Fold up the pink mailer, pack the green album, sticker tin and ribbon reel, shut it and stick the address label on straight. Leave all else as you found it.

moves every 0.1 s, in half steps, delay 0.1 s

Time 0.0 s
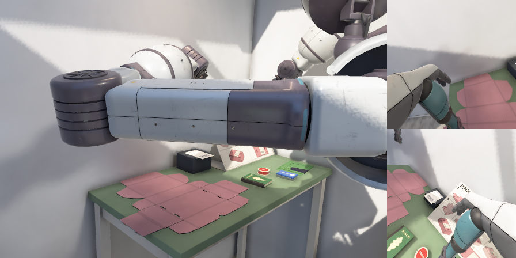C512 R572557574499600500411500545119t521486652i530630654m506630655e667426519 L474553494500600500590500456119t522514652i530370654m506370654e457517375

hold
B500502495
B499508482
B498516463
B497523446
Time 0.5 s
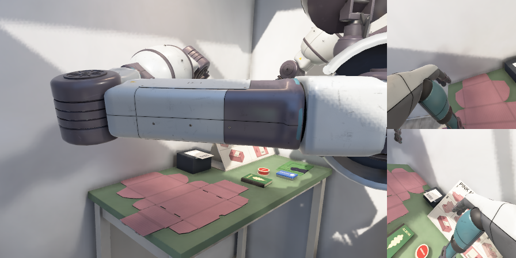C512 R577557574500600500412500548119t521486652i530630654m506630655e668426517 L477553497500600500588500453119t522514652i530370654m506370654e456517377

B496527435
B496529431
B497529433
B497526441
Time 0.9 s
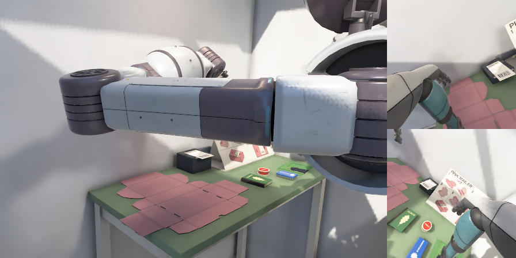C512 R607556567499600500422499563119t521486652i530630654m506630655e685426497 L494553509500600500578500438119t522514652i530370654m506370654e452517394

B498520454
B498511472
hold
hold
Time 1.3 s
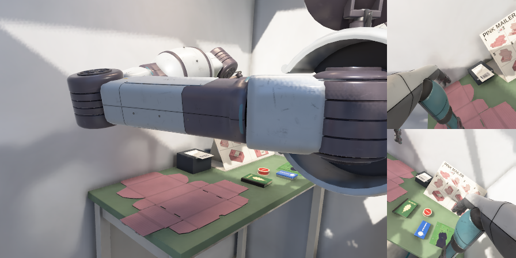C512 R624556560499600500430499571119t521486652i530630654m506630655e696426478 L505553515500600500571500429119t522514652i530370654m506370654e451517409

hold
hold
hold
hold
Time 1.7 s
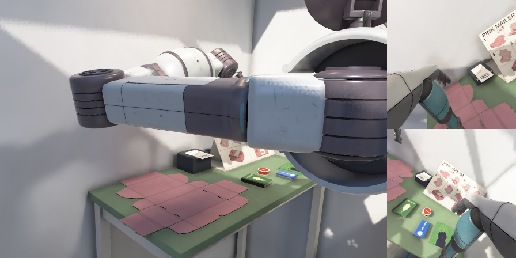C512 R624557561499600500430500571119t521486652i530630654m506630655e696426479 L505553516500600500571500429119t522514652i530370654m506370654e451517409

hold
hold
hold
hold
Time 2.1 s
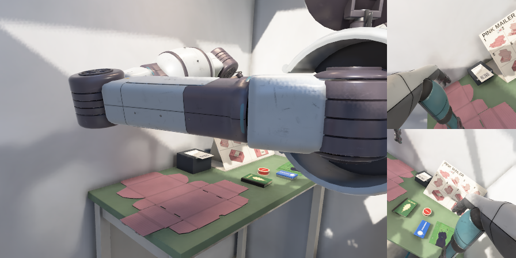C512 R624557561499600500430500571119t521486652i530630654m506630655e696426478 L505553516500600500571500429119t522514652i530370654m506370654e451517409

hold
R500494500e496492499 L500492500e502512501
R500482500e491476499 L500480500e508526506
R500466500e487460498 L500466500e512526507
R500454500501500502500e489448497 L500454500501500502500e516514505
